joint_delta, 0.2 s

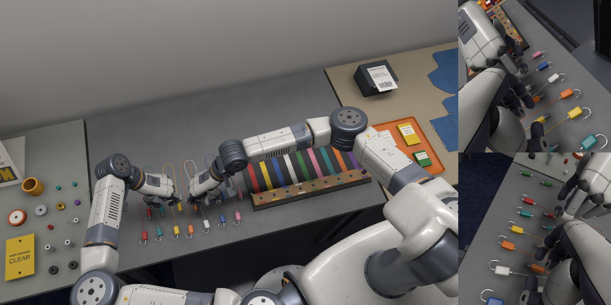R joints 75 1 -91 82 82 -52 14, 431 210 897, -27 1 -96, 33 94 -8, 12, tips 17 28 106, 17 66 108, 6 43 74, -10 40 66, -21 39 60. L joints 71 59 -80 81 119 -89 -83, 474 327 909, -20 7 -98, 26 96 1, 10, tips 17 -29 106, 17 -65 108, 7 -43 74, -10 -40 66, -21 -39 59. Torso joints 705. Base. Camera 87 291 1936, 41 -19 -89, -41 -91 0

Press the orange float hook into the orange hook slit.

R449463508443527533418500t499500500i500500500m500500500r500500500l500500500 L524468468408505447476501t500500500i500501500m500500500l500500500 B500500500
